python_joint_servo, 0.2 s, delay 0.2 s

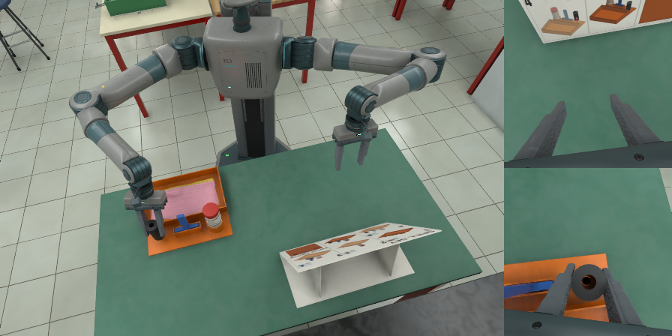R joints 92 45 -97 96 -108 68 -128, 742 -272 91, 41 3 -91, 7 -100 0, 43. L joints 113 71 -99 124 -85 94 -109, 496 401 208, 14 5 -99, 32 -95 0, 72. Torso joints 639. Base. Camera 1145 173 1096, -57 -10 -82, -9 99 -6
right.servo_j([1.605, 0.786, -1.690, 1.679, -1.891, 1.190, -2.240])
right.gripper.move(0.043)
left.servo_j([1.978, 1.240, -1.720, 2.157, -1.478, 1.643, -1.906])
left.gripper.move(0.072)
torso.move(0.639)
base.move(0.000, 0.000, 0.000)

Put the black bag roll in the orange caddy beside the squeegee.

right.servo_j([1.558, 0.779, -1.723, 1.668, -1.939, 1.131, -2.217])
right.gripper.move(0.033)
